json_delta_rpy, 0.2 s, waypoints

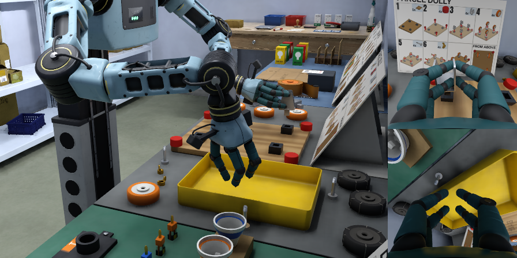R 521 -349 945, 14 19 -97, -82 57 -1, 13, tips 18 -14 131, 19 15 131, -19 14 131, -19 -14 131. L 521 151 970, 98 2 -22, 3 -100 5, 0, tips 19 9 128, 19 -3 126, -19 -2 126, -19 10 129. Base. Camera 731 -1090 1316, -36 87 -34, 93 38 -1

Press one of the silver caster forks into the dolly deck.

{"right": {"position": {"x": -0.1, "y": 0.1, "z": 0.1}, "thumb": {"thumb_x": 0.0, "thumb_y": -0.7, "thumb_z": -0.1}, "index": {"index_x": 0.0, "index_y": 0.2, "index_z": -0.1}, "middle": {"middle_x": 0.0, "middle_y": 0.3, "middle_z": 0.1}, "ring": {"ring_x": 0.0, "ring_y": -0.9, "ring_z": 0.1}}, "left": {"position": {"x": -2.3, "y": -8.8, "z": 1.6}, "rotation": {"roll": 2.7, "pitch": -1.1, "yaw": -1.6}, "thumb": {"thumb_x": 0.0, "thumb_y": -22.2, "thumb_z": -13.5}, "index": {"index_x": 0.0, "index_y": 27.1, "index_z": -19.2}, "middle": {"middle_x": 0.0, "middle_y": 24.3, "middle_z": -15.4}, "ring": {"ring_x": 0.0, "ring_y": -40.0, "ring_z": -36.0}}, "base": {"forward": -0.1, "left": 0.0, "turn_left": 0.0}}
